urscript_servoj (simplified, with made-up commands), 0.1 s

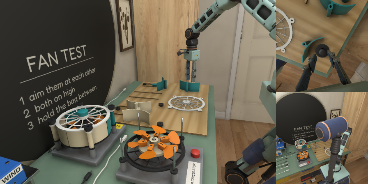R joints 57 49 13 78 -12 54 -81, 416 -447 81, -1 1 -100, 64 -77 -1, 45. Torso joints 355. Base. Camera 322 748 442, 35 -87 -36, -94 -35 -6
servoj([0.9971, 0.8555, 0.2225, 1.3670, -0.2075, 0.9503, -1.4180])
rq_move(171)
set_torso([0.355])
set_base([0.000, 0.000, 0.0000])

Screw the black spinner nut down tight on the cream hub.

servoj([0.9944, 0.8690, 0.2174, 1.3770, -0.2145, 0.9171, -1.4152])
